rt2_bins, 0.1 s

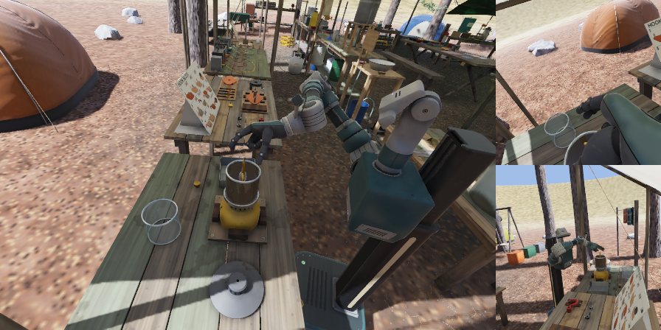R 467 109 1064, 31 73 -60, 92 -39 1, 91, tips 15 -6 125, 24 100 126, 6 100 126, -10 40 66, -21 39 60. Camera 329 628 1441, 19 -76 -62, -95 -30 8

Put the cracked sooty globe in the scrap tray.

0 129 127 123 128 128 128 14 128 128 128 128 128 128 128 128 128 128 128 128 128 128 128
